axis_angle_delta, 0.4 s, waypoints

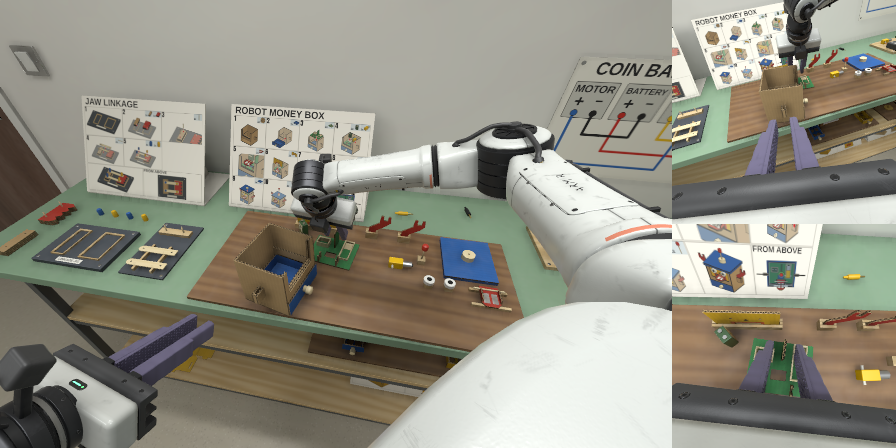R 573 -403 60, 26 -43 -87, -85 -53 0, 34. L 447 -41 160, 43 -78 -46, -88 -48 0, 20. Base. Head -39 40. Camera 136 -53 558, 60 -48 -64, -63 -78 0

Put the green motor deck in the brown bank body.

right position: 0.2 -0.3 -1.1; rotation: 0.08 -0.90 0.44 0.1
left position: 0.0 0.0 0.0; rotation: -0.83 0.06 -0.55 0.1
base: 0.0 0.0 0.0
